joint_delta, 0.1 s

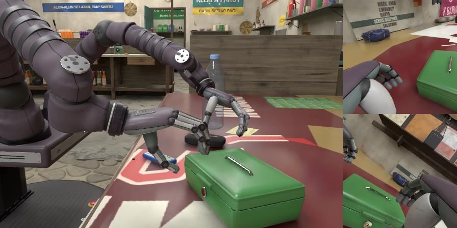R joints 49 24 9 87 80 42 -121, 638 -511 126, 59 12 -80, 79 16 60, 52, tips 15 10 140, 21 76 140, 4 78 140, -12 81 136, -27 83 120. L joints -41 64 -21 60 33 20 -2, 735 -222 101, 0 -48 -88, -96 25 -14, 84, tips 15 8 140, 21 -91 141, 4 -92 141, -12 -92 136, -27 -95 121. Torso joints 218. Camera 654 -1085 348, -8 97 -22, 100 8 0

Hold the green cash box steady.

R510542519463541528455508t499494500i500504501m500501500r500500500l500501500 L557597562306488557510501t500501500i500501500m500500500r500500500l500500500
